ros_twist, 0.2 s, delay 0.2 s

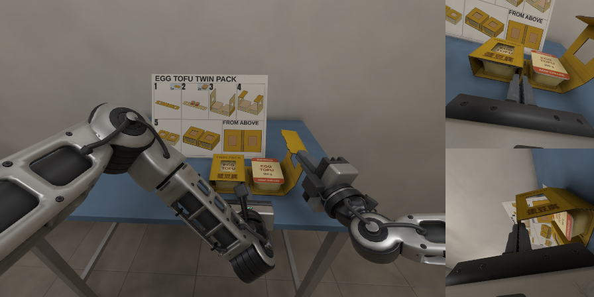R 522 -134 147, 95 32 4, -1 13 -99, 2. L 499 -2 31, 96 7 -26, 7 -100 0, 5. Base. Camera 128 11 417, 83 11 -55, 13 -99 0

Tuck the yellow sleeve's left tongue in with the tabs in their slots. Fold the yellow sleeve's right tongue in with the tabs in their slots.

right_twist: {linear: {x: -0.008, y: 0.084, z: -0.004}, angular: {x: -0.62, y: -0.04, z: 0.00}}
right_gripper: {position: 0.000}
left_twist: {linear: {x: -0.025, y: 0.119, z: 0.095}, angular: {x: 0.00, y: 0.00, z: 0.00}}
left_gripper: {position: 0.016}
cmd_vel: {linear: {x: 0.000, y: 0.000}, angular: {z: 0.00}}
